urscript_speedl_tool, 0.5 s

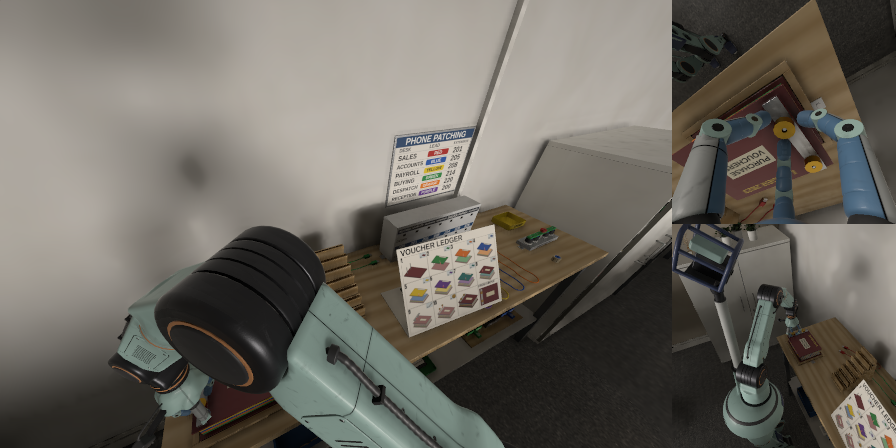R -319 646 191, 0 100 0, -78 0 62, 36, tips 0 -26 146, 22 13 146, -22 13 146. Base. Camera 738, 0 57 82, 100 0 0

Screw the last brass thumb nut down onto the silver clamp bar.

speedl(in_tool([0.000, 0.000, 0.000, 0.01, 0.01, -2.07]), a=5)
rq_move(191)
set_thumb([0.000, 0.000, 0.000])
set_index([0.000, 0.000, 0.000])
set_middle([0.000, 0.000, 0.000])
set_base([0.000, 0.000, 0.000])
